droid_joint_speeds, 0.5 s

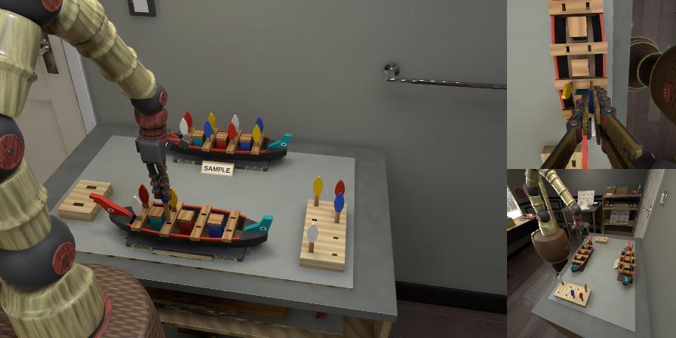R joints 9 -5 38 110 0 37 -98, 447 -62 206, -1 0 -100, -100 2 1, 6. Torso joints 318. Base. Camera -439 -461 966, 79 14 -59, 16 -99 -1

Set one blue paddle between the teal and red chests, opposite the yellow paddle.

[0.00, 0.02, 0.02, 0.00, 0.00, -0.04, 0.00, 1.00, 0.000, 0.000, 0.000, 0.000]
